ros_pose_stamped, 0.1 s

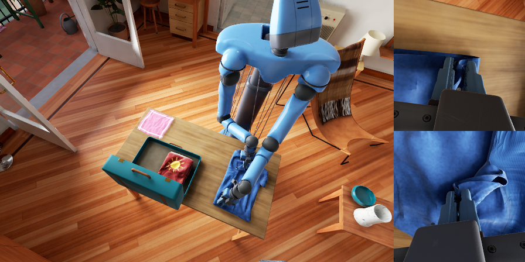R 404 18 30, 31 8 -95, 7 -100 -7, 7. L 681 -107 29, 28 -43 -86, -24 -90 37, 18. Base. Camera 998 -238 1310, -52 -8 -85, -22 97 4
right_pose: {position: {x: 0.4041, y: 0.0179, z: 0.0298}, orientation: {x: -0.986, y: -0.029, z: -0.157, w: 0.038}}
right_gripper: {position: 0.0075}
left_pose: {position: {x: 0.6811, y: -0.1070, z: 0.0294}, orientation: {x: 0.960, y: -0.092, z: 0.165, w: 0.207}}
left_gripper: {position: 0.0178}
base: {forward: 0.0000, left: 0.0000, turn_left: 0.000}

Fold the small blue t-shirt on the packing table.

right_pose: {position: {x: 0.4047, y: 0.0199, z: 0.0304}, orientation: {x: -0.986, y: -0.031, z: -0.159, w: 0.048}}
right_gripper: {position: 0.0195}
left_pose: {position: {x: 0.6823, y: -0.1041, z: 0.0291}, orientation: {x: 0.960, y: -0.092, z: 0.165, w: 0.207}}
left_gripper: {position: 0.0180}
base: {forward: 0.0002, left: -0.0001, turn_left: 0.000}
